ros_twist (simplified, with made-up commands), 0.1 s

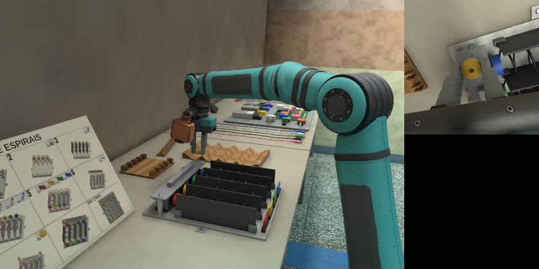R 546 -511 954, 0 0 -100, -96 28 0, 26. Base. Camera 384 656 1348, 12 -95 -27, -99 -13 2

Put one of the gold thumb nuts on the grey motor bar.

twist: {linear: {x: 0.000, y: -0.001, z: -0.050}, angular: {x: 0.00, y: 0.00, z: 0.00}}
gripper: {position: 0.016}
cmd_vel: {linear: {x: 0.000, y: 0.000}, angular: {z: 0.00}}
